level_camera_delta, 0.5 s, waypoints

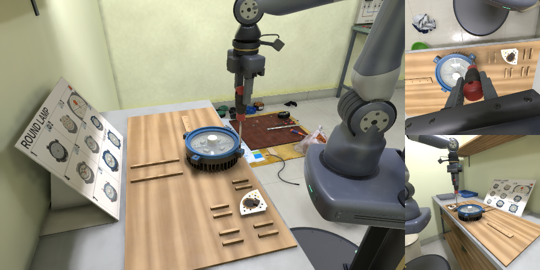R 104 296 676, -1 100 -1, 42 0 -91, 31. Camera 545, -1 52 85, 100 2 0

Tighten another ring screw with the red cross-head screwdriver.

R502500498501373501490
